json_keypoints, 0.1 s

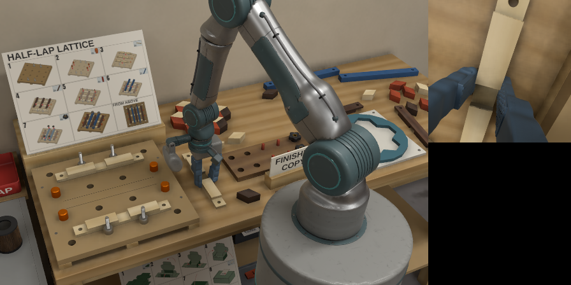R 449 145 13, 1 0 -100, -1 100 0, 31. Base. Camera -657 631 1077, 72 -34 -60, -41 -91 2
{"arm": {"points": [448.0, 145.0, 133.3, 449.1, 119.0, 13.4, 448.6, 170.0, 13.2]}, "base": [0.0, 0.0, 0.000]}

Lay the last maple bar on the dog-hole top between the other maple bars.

{"arm": {"points": [448.1, 145.5, 136.7, 449.0, 134.9, 16.7, 448.8, 155.0, 16.6]}, "base": [0.0, 0.1, 0.000]}
